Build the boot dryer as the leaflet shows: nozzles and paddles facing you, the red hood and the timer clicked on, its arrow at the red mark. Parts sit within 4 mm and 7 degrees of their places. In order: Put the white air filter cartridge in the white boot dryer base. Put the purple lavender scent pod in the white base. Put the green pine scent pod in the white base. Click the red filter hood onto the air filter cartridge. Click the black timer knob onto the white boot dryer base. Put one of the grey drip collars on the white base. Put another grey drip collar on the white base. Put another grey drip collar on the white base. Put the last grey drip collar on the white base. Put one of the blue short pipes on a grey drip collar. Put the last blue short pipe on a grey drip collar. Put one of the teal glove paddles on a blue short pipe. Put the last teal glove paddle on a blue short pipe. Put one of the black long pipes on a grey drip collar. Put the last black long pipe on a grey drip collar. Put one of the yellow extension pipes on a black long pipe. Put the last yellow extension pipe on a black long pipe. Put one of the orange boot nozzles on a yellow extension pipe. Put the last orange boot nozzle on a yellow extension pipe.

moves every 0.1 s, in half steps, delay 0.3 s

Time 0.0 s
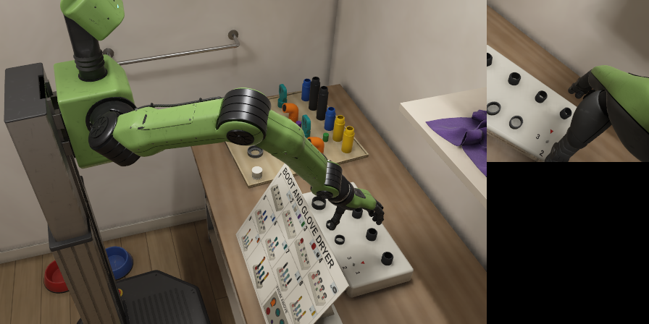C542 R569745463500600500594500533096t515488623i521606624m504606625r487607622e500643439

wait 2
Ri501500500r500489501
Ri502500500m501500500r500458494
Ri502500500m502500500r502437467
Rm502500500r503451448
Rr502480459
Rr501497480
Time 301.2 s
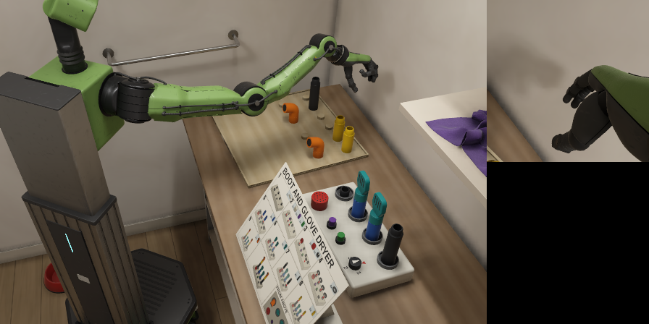C542 R597730606537591482582477553054t515512625i524581625m506581625r490540566e502715562

R503498497 B500500515
R504500495
hold
hold
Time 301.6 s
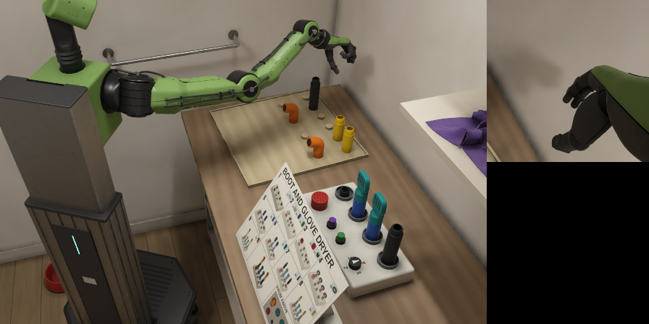C542 R586730632539591486575477563054t515512625i524581625m506581625r490540566e498715577

hold
hold
R489510517497494497500
R477520537493486496500
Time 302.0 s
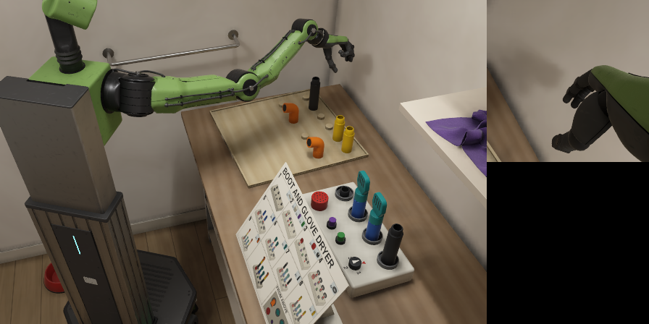C542 R585730633539591486574477563054t515512625i524581625m506581625r490540566e497715578

R468530553490478493500
R463534560488474492500
R459538561486474490500
R458540556486474490500
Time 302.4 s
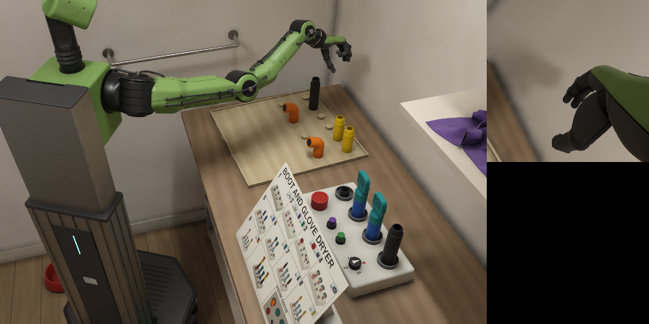C542 R583732637542590486571478567054t515512625i524581625m506581625r490540566e496717579

R460542551486474490500
R464544545484474489500
R466546536486478492500
R474546526487482494500
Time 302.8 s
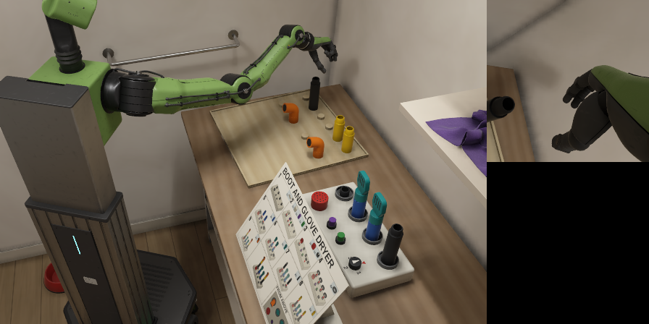C542 R575740650551585487554481582054t515512625i524581625m506581625r490540566e491722583

R481542515489486495500
R489532507493492496500
R495518503
R498506501
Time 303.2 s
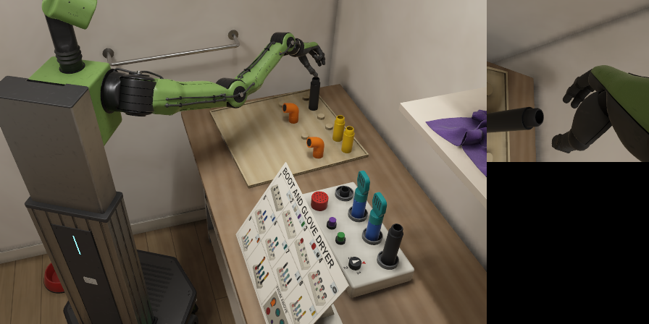C542 R568750658558580487538487591054t515512625i524581625m506581625r490540566e487728586

hold
hold
R500518500500500500500
R501538502500498500500t500505500i500496500m500496500
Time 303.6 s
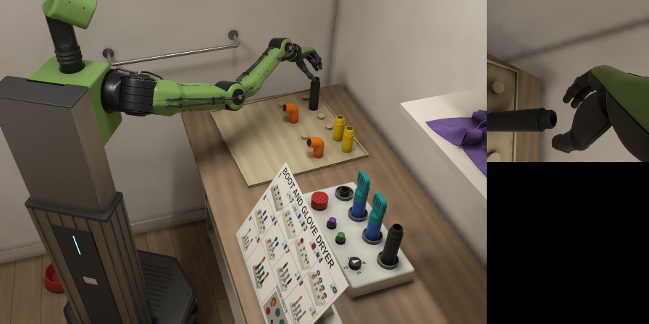C542 R567755658560579486535489593054t515512625i524581625m506581625r490540566e486730585

R501548502i500495500m500495500
R500546500500498500500t500505500i500495500m500495500
R499538498t500504500i500495500m500495500
R498526499t500504500i500495500m500495500
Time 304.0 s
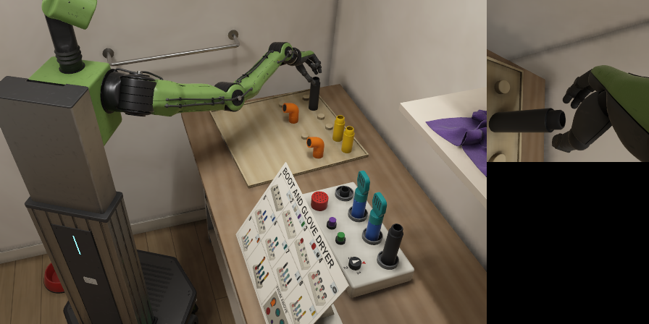C542 R567760659560579487534490594050t515514625i524579625m506579625r490540566e486731585

R500514500t500504500i500495500m500495500
Rt500505500i500495500m500495500
Rt500505500i500495500m500495500
Rt500500499i500495500m500500499
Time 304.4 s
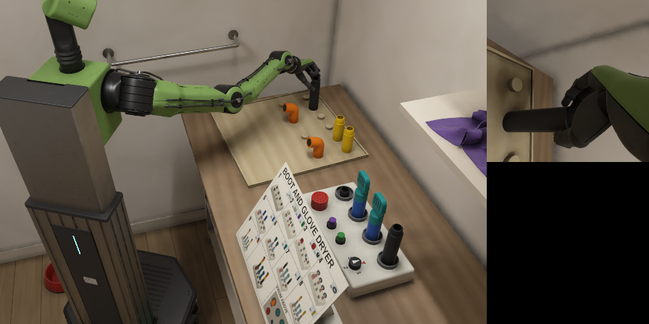C542 R567768659560579488533489594038t515520625i524573625m506573625r490540566e485733585

Rt500508498i499497499m500496498
Rt502525493i498491497m500489496r500500498
R500494500t503533489i498487496m499486495r500500497
R501472498500502500500t503531490m499486495r500500497
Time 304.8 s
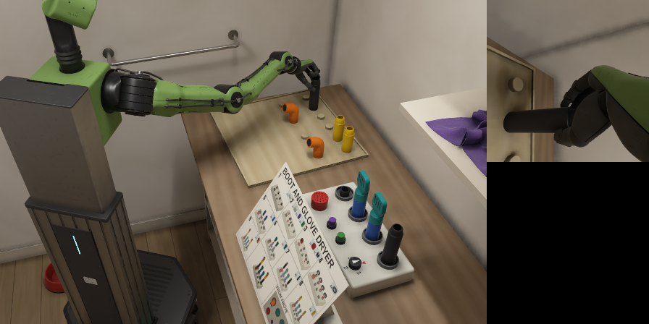C542 R567768659560579488533489594034t515520625i524568626m506570625r490540566e485733585

R504448495502504501500r500500497
R510440488504510501500t502529491i498486496m500485495r500500497
R512446481505512504500t502531490i498485496r500500497
R508468486t503535487i498483495m500483494r500500497
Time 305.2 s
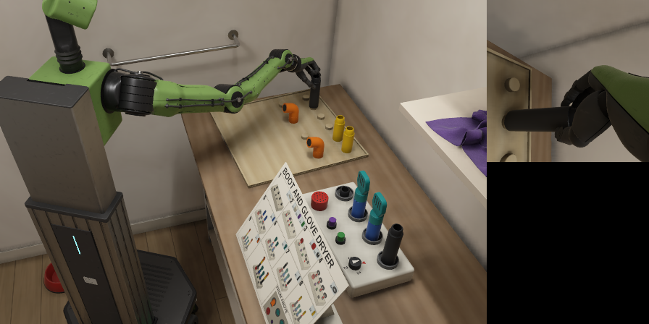C542 R567764658560579487534489593030t515524624i524568625m506570625r490540563e485732585

R504490495t504538484i498481494m500481492r500501497
Rt504540483i498480493m499480492
Rr500501498
R501496496500502500500r500501498
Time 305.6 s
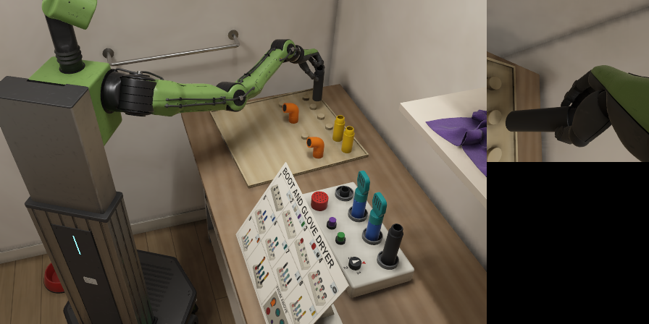C542 R569755655558580486540488591030t515524624i523568625m506570625r490541559e487730584

R514484481502506501500
R530468463502512501500
R543456446502518501500
R550450431503522503500
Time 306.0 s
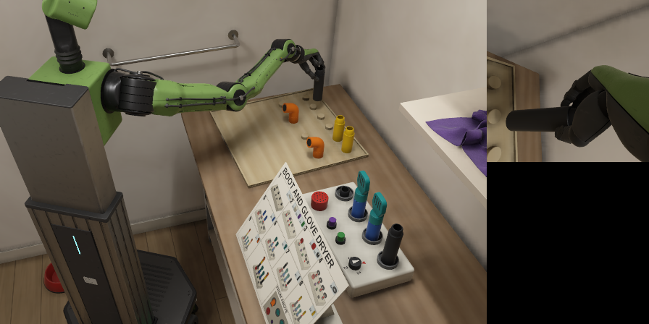C542 R570754655558580485541488590029t515524624i524568625m505570625r490542556e488730584

R549450421503524503500
R546452416503526503500
R543456413503528503500
R539458409503528505500
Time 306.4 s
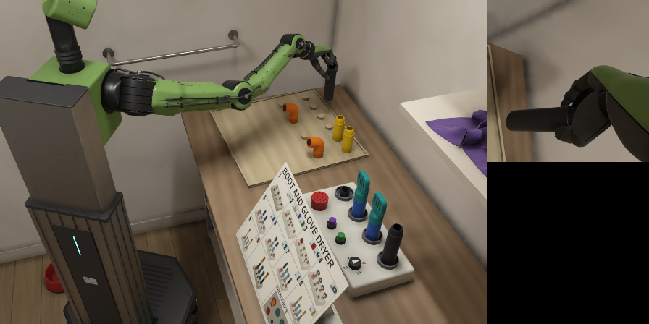C542 R579745642554582479553486583029t515524624i524568625m505570625r490542556e492726580

R534462406503530505500
R531464403505532506500
R526468399505532506500
R522472398502534507500t503539483r500501500
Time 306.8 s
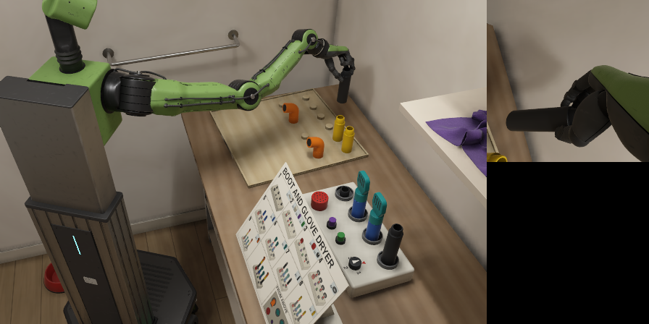C542 R588736622546584471570486570029t515524624i524568625m505570625r490542556e498721572

R518476397502534507500
R513478400502536507500
R506482402503536505500
R502488402503538505500
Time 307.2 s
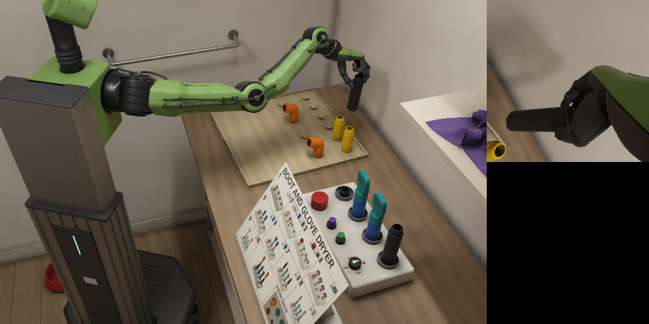C542 R594729600533587463586488550029t515524624i524568625m505570625r490543556e503716563

R498490408500538506500
R493492410500536506500e509486463
R490496414501536504500
R487502417498536506500
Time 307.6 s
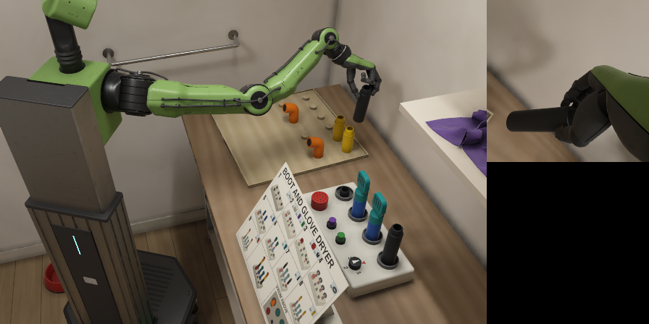C542 R595726578518589458597491524029t515525624i524568625m505570625r490543556e507713554

R486500421496536505500
R482502426497536503500
R479506429495538503500
R478510433495536503500
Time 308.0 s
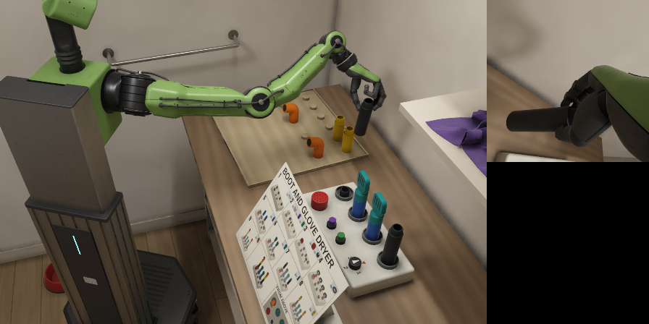C542 R593725559502589455600496496029t515525624i524568625m505570625r490543556e508710546

R477512437493536502500
R474514440491536502500
R472516441489536503500
R472522446489534503500
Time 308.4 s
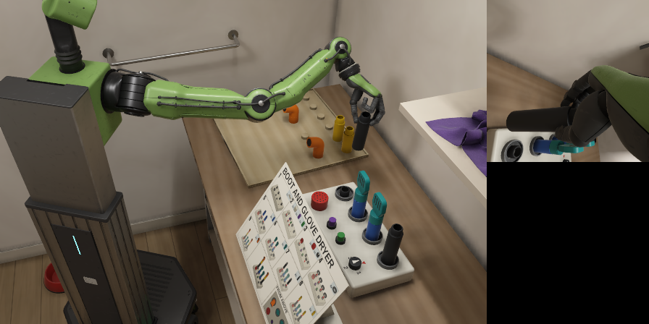C542 R588727544488588454595497469029t515525624i524568625m505570625r490543556e509708540

R474528448487534500500
R473536452487532500500
R479546467489526501500t502539483i497480493
R485554481491518502500
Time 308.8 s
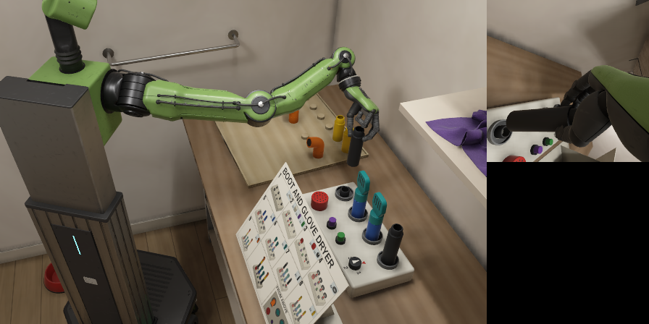C542 R582731531474584452583495445029t515525624i524568625m505570625r490543556e509708536

R492550491496510501500
R499542498
R500524500
hold
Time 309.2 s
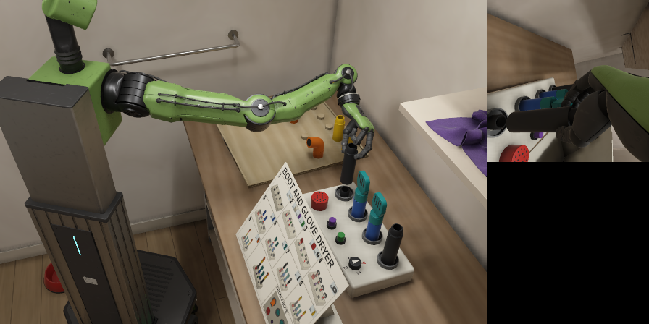C542 R577742525465580451573490432029t514525624i523568625m505570625r490543556e509711535

hold
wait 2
R499504502
R501510504501500498500
R501514504
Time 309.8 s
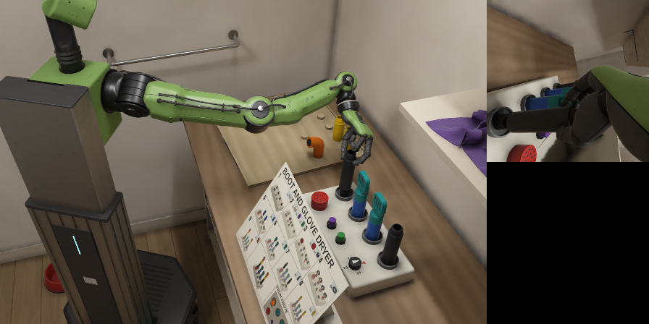C542 R577746524465580451572490431029t513525624i523568625m505570625r490543556e508713536

R499512502
R500512500
R500512500
R498516499
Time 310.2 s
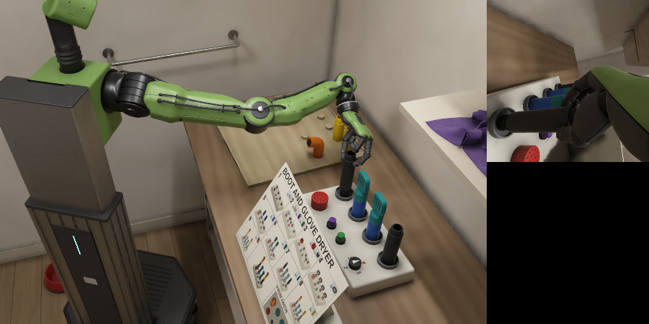C542 R578748525465580452572490431029t513525624i523568625m505570625r490543556e508714537

R498520499
R499526502
R501530502
R501534502t506538484m501479491
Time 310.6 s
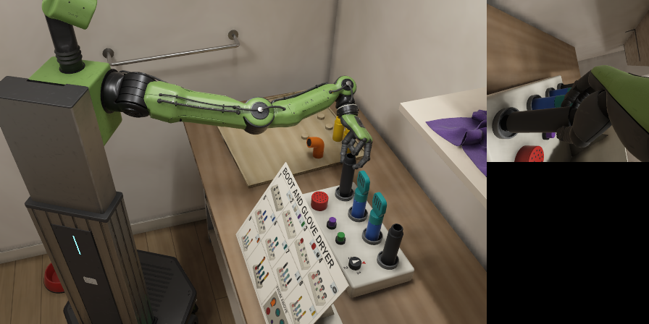C542 R578751525465580452572490431029t513525624i523568625m505570625r490543556e508715537

R501536502
R501536502
R499536502t509539483m499479492
hold
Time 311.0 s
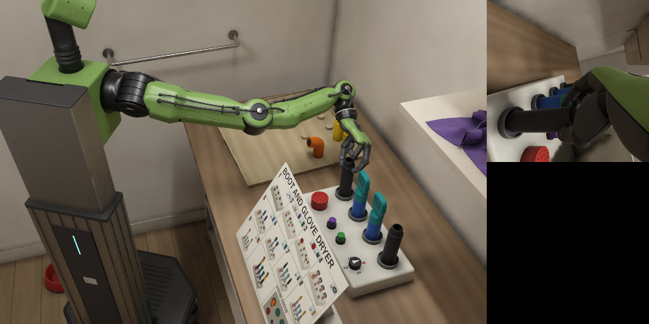C542 R577755525466580451572489431029t512525624i523568625m505570625r490543556e507717538

R502524501
R502504501
R502486501
R502484501
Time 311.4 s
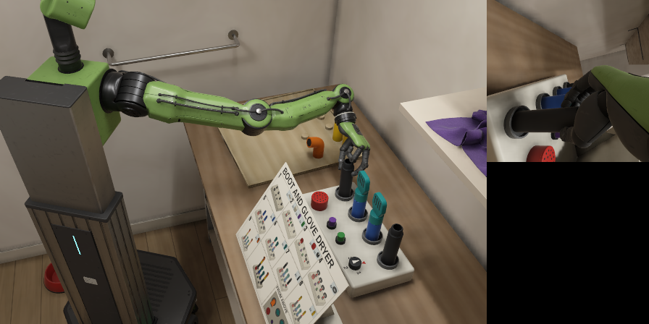C542 R577757525466581451572489431028t509526623i523568625m506571625r490543556e507718538

hold
Rt507539483i498481494m499479491
hold
R501496498t507543480i497479493m499477490
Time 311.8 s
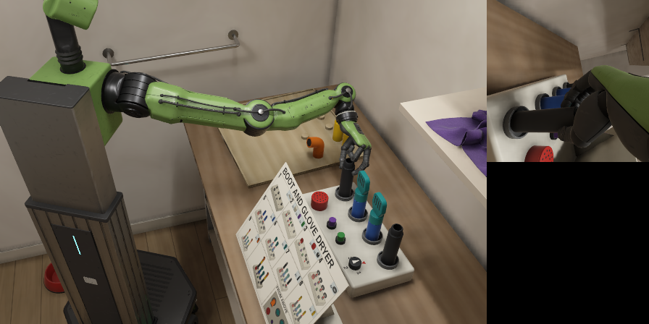C542 R578757525465580452572490431029t511525624i523568625m506571626r490543556e507717538

R501514498502500501500t507545477i497477492m499475489
R498534499504500501500t508546476i497477491m499475488
R498544501
R499546502499498502500t512545477
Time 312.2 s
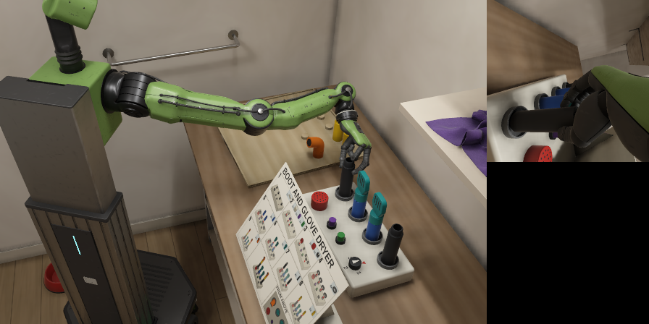C542 R578756525465580452572490431028t511526624i524567625m506571626r490543556e507717538

R501548502
R501544502
R504522501
R504502501502502507500
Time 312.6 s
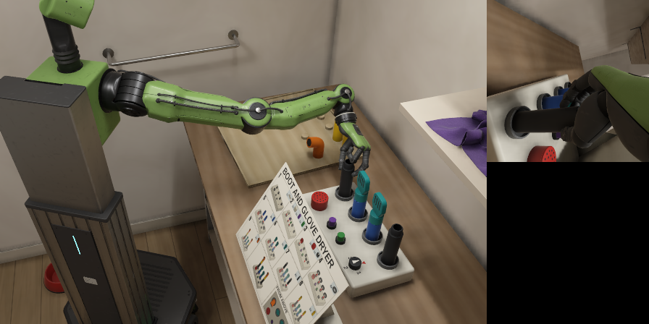C542 R577758525467581453572490431027t508527623i525567625m507572625r490543556e507718539

R502498501
R500498500
hold
hold
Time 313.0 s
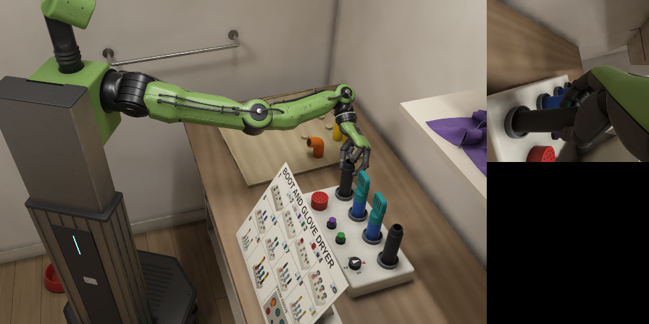C542 R578757525465581453572491431027t508527623i526567625m507572625r490543556e507717539

Rt508536485i496483494m498480492
Rt503513497i498494499m499493498
Rt500499500i500501500m500501500
Rt500498500i501502500m501502500
Rt500498500i501503500m501503500
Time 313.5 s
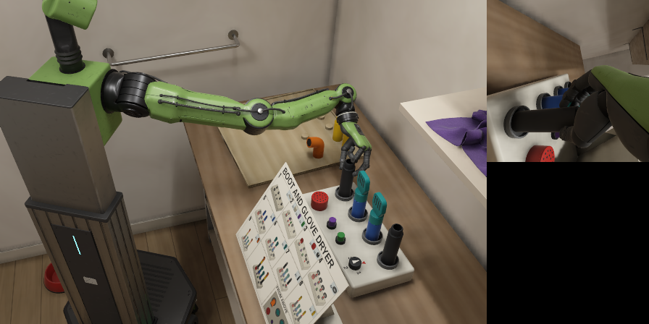C542 R578757525464581453572492431028t509526623i526567625m507572625r490543556e507717539

Rt500497500i500504500m500503500
Rt503489500i499510500m500509499r500498504
Rt505491500i498508500m499506499r500499505
Rt505494501m499501500r500499505
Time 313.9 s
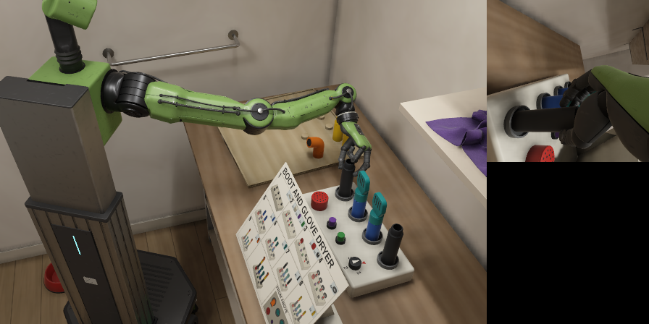C542 R578757525464581453572492431034t509523623i526570625m508575626r490543556e507717539

Rr500499505
R500494500t502501500i499500500r500499505
R500470500t501501500r500499504
R500444500
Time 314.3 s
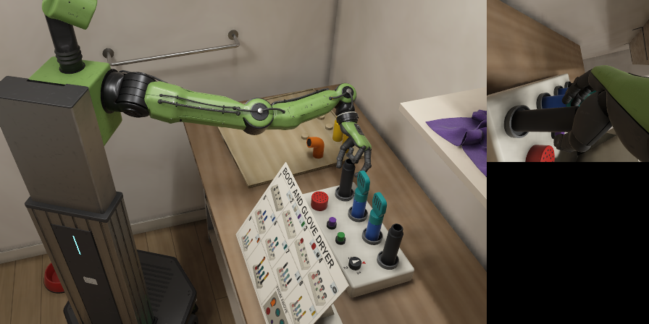C542 R578757525464581453572492431050t514514624i525579625m507580625r490542561e507717539

R499428502501498498500
R502426507501496496500t500498500i500503500m500502500
R507440527507494490500
R510460551511490484500t500498500
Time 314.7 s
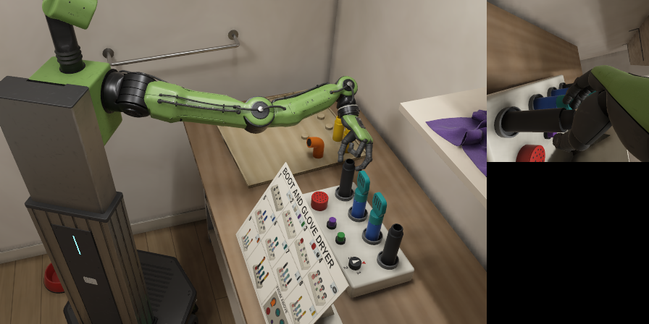C542 R578749525464581453572492431049t515515624i524579625m506579625r490540566e508715538

R515480577516484482500
R518496595518480480500
R518506601518476480500
R517514603520476481500
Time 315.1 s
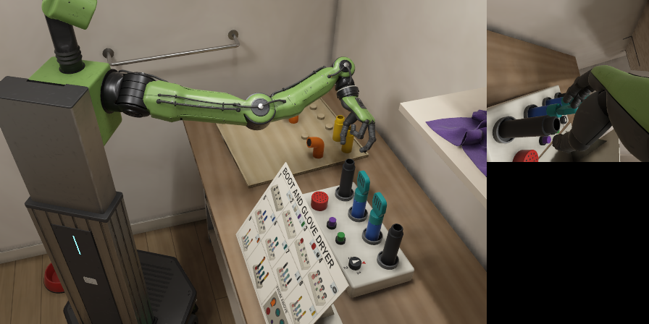C542 R580738533475586456576489435053t515513624i524581625m506581625r490540566e509711536

R515518603520476483500
R511520603519476485500
R507522602519476485500
R505526602519476487500
